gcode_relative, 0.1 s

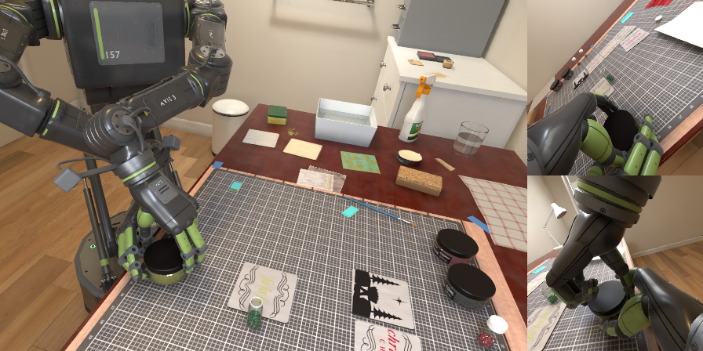R 596 -81 21, 78 28 -56, 42 -90 13, 74, tips 16 11 125, 26 112 121, 6 89 126, -9 41 57, -21 40 52. L 608 -77 41, 0 1 -100, -83 -56 0, 75, tips 15 0 124, 24 -91 126, 6 -90 126, -10 -40 66, -21 -39 60. Camera 1027 -185 479, -70 47 -54, 50 86 10

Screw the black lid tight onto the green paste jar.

T1 G91 G1 X0.0 Y0.0 Z0.0 A0.0 B0.0 C0.0 S58.7
T2 G91 G1 X0.0 Y0.0 Z0.0 A0.0 B0.0 C0.0 S54.7
T2 M100 (thumb) 1.1 -12.0 -1.3
T2 M100 (index) -0.2 5.7 0.2
T2 M100 (middle) 0.0 5.8 -0.6
T2 M100 (little) 0.5 0.0 -1.1
